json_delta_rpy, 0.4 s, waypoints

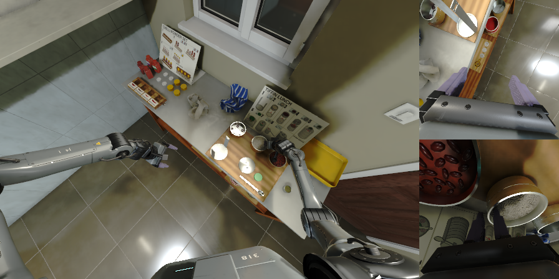R 486 -454 61, 45 -7 -89, 15 99 0, 22. L 443 170 228, 4 -40 -91, -77 57 -28, 94. Base. Camera 216 -9 953, 37 -6 -93, -15 -99 0

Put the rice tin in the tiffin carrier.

{"right": {"grip": 0.02}, "base": {"forward": 0.1, "left": 0.0, "turn_left": 0.0}}
